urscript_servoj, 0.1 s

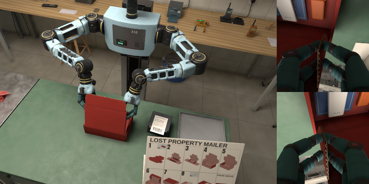R joints 83 45 -87 111 64 -71 -16, 532 -111 985, 44 16 -88, 4 98 19, 0, tips 18 -5 129, 19 7 131, -19 8 131, -19 -5 129. L joints 92 43 -98 111 67 -66 -11, 531 104 984, 45 -14 -88, -5 98 -19, 0, tips 19 4 130, 19 -8 131, -19 -8 131, -19 4 129. Torso joints 719. Base. Camera 1163 267 1882, -66 -12 -74, -23 97 5
servoj([1.4505, 0.7907, -1.5208, 1.9395, 1.1111, -1.2362, -0.2779]) # right
rq_move(255) # right
set_thumb([0.018, -0.005, 0.129]) # right
set_index([0.019, 0.007, 0.131]) # right
set_middle([-0.019, 0.008, 0.131]) # right
set_ring([-0.019, -0.005, 0.129]) # right
servoj([1.6125, 0.7588, -1.7033, 1.9359, 1.1622, -1.1603, -0.1960]) # left
rq_move(255) # left
set_thumb([0.019, 0.004, 0.130]) # left
set_index([0.019, -0.008, 0.131]) # left
set_middle([-0.019, -0.008, 0.131]) # left
set_ring([-0.019, 0.004, 0.129]) # left
set_torso([0.719])
set_base([0.000, 0.000, 0.0000])

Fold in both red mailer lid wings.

servoj([1.4452, 0.7979, -1.5214, 1.9457, 1.1025, -1.2258, -0.2731]) # right
set_thumb([0.019, 0.014, 0.117]) # right
set_index([0.019, -0.027, 0.106]) # right
set_middle([-0.019, -0.028, 0.104]) # right
set_ring([-0.019, 0.026, 0.107]) # right
servoj([1.6075, 0.7641, -1.7056, 1.9420, 1.1508, -1.1503, -0.1874]) # left
rq_move(254) # left
set_thumb([0.019, -0.019, 0.116]) # left
set_index([0.019, 0.028, 0.104]) # left
set_middle([-0.019, 0.027, 0.105]) # left
set_ring([-0.019, -0.025, 0.107]) # left
set_base([0.000, 0.000, 0.0002])
